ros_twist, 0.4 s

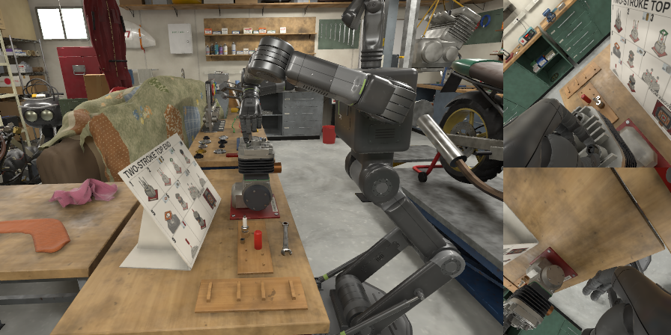R 412 -304 264, -26 97 0, 2 1 -100, 66, tips 15 6 124, 24 87 125, 6 88 126, -10 40 66, -21 39 59. L 413 5 251, 0 0 -100, -4 -100 0, 1, tips 15 -34 124, 16 -57 126, 7 -44 70, -9 -40 62, -21 -40 56. Base. Camera 364 1035 499, 3 -94 -33, -100 -3 -2

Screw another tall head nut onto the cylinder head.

right_twist: {linear: {x: -0.001, y: -0.001, z: 0.000}, angular: {x: 0.00, y: 0.00, z: 0.00}}
right_gripper: {position: 0.066}
right_thumb: {thumb_x: 0.000, thumb_y: 0.000, thumb_z: 0.000}
right_index: {index_x: 0.000, index_y: 0.000, index_z: 0.000}
right_middle: {middle_x: 0.000, middle_y: 0.000, middle_z: 0.000}
right_ring: {ring_x: 0.000, ring_y: 0.000, ring_z: 0.000}
right_little: {little_x: 0.000, little_y: 0.000, little_z: 0.000}
left_twist: {linear: {x: 0.000, y: -0.001, z: 0.000}, angular: {x: -0.01, y: 0.00, z: -1.92}}
left_gripper: {position: 0.000}
left_thumb: {thumb_x: 0.000, thumb_y: 0.000, thumb_z: 0.000}
left_index: {index_x: 0.000, index_y: 0.000, index_z: 0.000}
left_middle: {middle_x: 0.000, middle_y: 0.000, middle_z: -0.008}
left_ring: {ring_x: 0.000, ring_y: 0.000, ring_z: -0.006}
left_little: {little_x: -0.001, little_y: -0.001, little_z: -0.006}
cmd_vel: {linear: {x: 0.000, y: 0.000}, angular: {z: 0.000}}
